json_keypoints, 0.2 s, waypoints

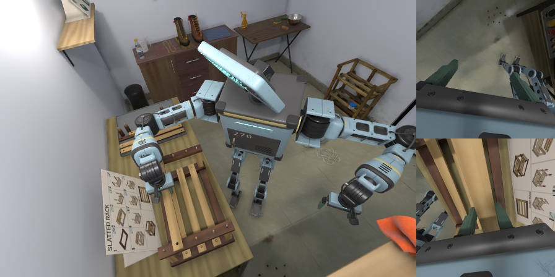R 494 -296 262, -1 0 -100, 67 -75 0, 38. L 261 435 135, 0 0 -100, 0 -100 0, 110. Base. Camera 728 93 1084, -56 -31 -77, -38 92 -9
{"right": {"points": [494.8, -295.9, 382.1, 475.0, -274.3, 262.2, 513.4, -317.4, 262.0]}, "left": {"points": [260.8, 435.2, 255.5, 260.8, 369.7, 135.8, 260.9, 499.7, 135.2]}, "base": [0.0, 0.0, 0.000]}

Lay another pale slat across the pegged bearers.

{"right": {"points": [494.9, -295.8, 376.7, 487.5, -288.3, 256.8, 501.0, -303.4, 256.7]}, "left": {"points": [260.8, 435.3, 255.4, 260.7, 369.7, 135.8, 260.8, 499.7, 135.1]}, "base": [-0.1, 0.0, 0.000]}
